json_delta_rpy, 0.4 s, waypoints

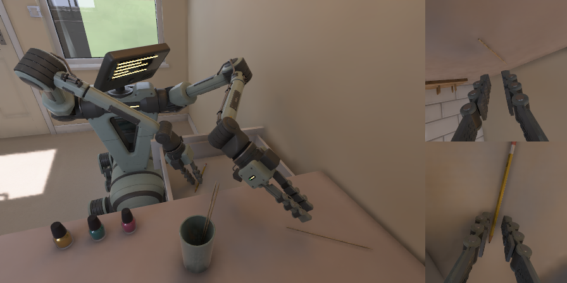R 412 236 784, 0 41 -91, 44 82 37, 20. L 761 394 978, 60 60 -53, -70 71 0, 20. Camera 999 88 1360, -79 28 -55, 30 95 5

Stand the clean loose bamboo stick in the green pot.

{"right": {"position": {"x": 0.6, "y": -17.8, "z": 64.3}, "rotation": {"roll": 2.9, "pitch": 2.1, "yaw": -1.5}}, "left": {"position": {"x": 11.8, "y": 7.4, "z": -40.8}, "rotation": {"roll": 0.0, "pitch": 0.0, "yaw": -0.5}}}
